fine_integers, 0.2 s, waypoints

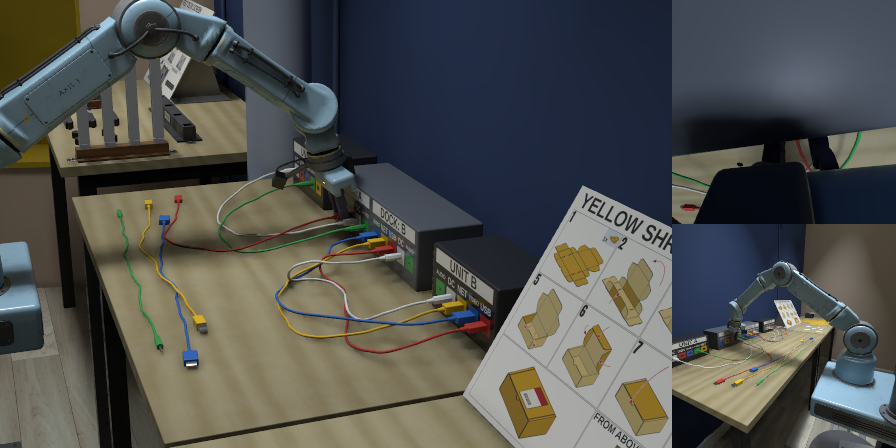R 724 6 51, 25 0 -97, 0 -100 0, 20. Base. Camera 125 -1620 608, 32 89 -32, 94 -34 0
72407,649,5081,31130,27,3884,1977,0,0,0

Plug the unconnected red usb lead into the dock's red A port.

71922,932,7481,31159,434,3889,1977,6,10,-3
